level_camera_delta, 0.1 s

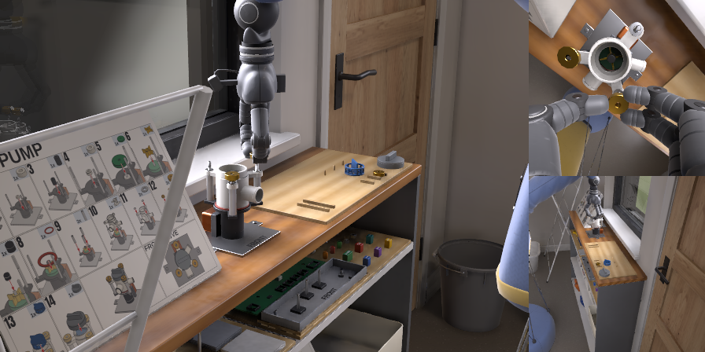R -12 417 1357, 0 100 0, -10 0 99, 14, tips 0 -20 159, 15 17 160, -15 15 160. Camera 1427, 0 32 95, 100 0 0

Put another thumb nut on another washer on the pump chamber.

R500502500500500500486t500503499i500497499m500498499
